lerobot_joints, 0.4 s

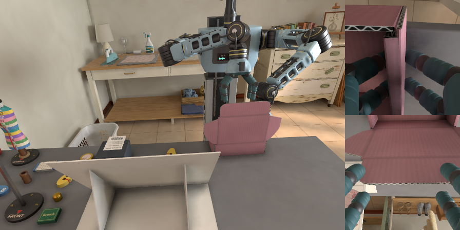R joints 90 23 -72 85 76 -100 -33, 554 -78 1030, 25 1 -97, -2 100 0, 80, tips 18 -48 131, 19 48 131, -19 48 131, -19 -48 131. L joints 99 17 -127 93 90 -50 -14, 485 55 786, 14 -6 -99, -2 100 -6, 4, tips 18 8 129, 19 -12 128, -19 -12 128, -19 8 129. Torso joints 656. Base. Camera 1236 -294 1332, -88 -3 -47, 0 100 -6
{"right_j1.pos": 89.9, "right_j2.pos": 23.4, "right_j3.pos": -72.2, "right_j4.pos": 84.7, "right_j5.pos": 75.5, "right_j6.pos": -99.9, "right_j7.pos": -33.3, "right_grip.pos": 72, "right_thumb_x.pos": 18.2, "right_thumb_y.pos": -48.0, "right_thumb_z.pos": 131.3, "right_index_x.pos": 18.6, "right_index_y.pos": 48.3, "right_index_z.pos": 131.0, "right_middle_x.pos": -18.6, "right_middle_y.pos": 48.3, "right_middle_z.pos": 131.0, "right_ring_x.pos": -18.6, "right_ring_y.pos": -48.1, "right_ring_z.pos": 131.4, "left_j1.pos": 99.1, "left_j2.pos": 17.4, "left_j3.pos": -126.5, "left_j4.pos": 92.6, "left_j5.pos": 90.0, "left_j6.pos": -50.4, "left_j7.pos": -13.6, "left_grip.pos": 3, "left_thumb_x.pos": 18.4, "left_thumb_y.pos": 7.8, "left_thumb_z.pos": 128.7, "left_index_x.pos": 18.6, "left_index_y.pos": -12.1, "left_index_z.pos": 128.4, "left_middle_x.pos": -18.6, "left_middle_y.pos": -12.2, "left_middle_z.pos": 128.4, "left_ring_x.pos": -18.6, "left_ring_y.pos": 7.6, "left_ring_z.pos": 128.6, "t1.pos": 655.7, "forward.pos": 0.0, "left.pos": 0.0, "turn_left.pos": 0.0}

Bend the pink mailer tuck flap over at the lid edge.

{"right_j1.pos": 81.6, "right_j2.pos": 30.9, "right_j3.pos": -79.7, "right_j4.pos": 101.2, "right_j5.pos": 54.8, "right_j6.pos": -85.3, "right_j7.pos": -22.5, "right_grip.pos": 72, "right_thumb_x.pos": 18.2, "right_thumb_y.pos": -47.8, "right_thumb_z.pos": 131.5, "right_index_x.pos": 18.6, "right_index_y.pos": 48.6, "right_index_z.pos": 130.9, "right_middle_x.pos": -18.6, "right_middle_y.pos": 48.2, "right_middle_z.pos": 131.2, "right_ring_x.pos": -18.6, "right_ring_y.pos": -47.9, "right_ring_z.pos": 131.6, "left_j1.pos": 98.4, "left_j2.pos": 17.0, "left_j3.pos": -126.8, "left_j4.pos": 91.9, "left_j5.pos": 90.1, "left_j6.pos": -50.1, "left_j7.pos": -13.8, "left_grip.pos": 0, "left_thumb_x.pos": 18.4, "left_thumb_y.pos": -1.9, "left_thumb_z.pos": 124.5, "left_index_x.pos": 18.6, "left_index_y.pos": 2.9, "left_index_z.pos": 121.4, "left_middle_x.pos": -18.6, "left_middle_y.pos": 3.7, "left_middle_z.pos": 121.5, "left_ring_x.pos": -18.6, "left_ring_y.pos": -10.2, "left_ring_z.pos": 119.8, "t1.pos": 654.6, "forward.pos": 0.0, "left.pos": 0.0, "turn_left.pos": 0.0}
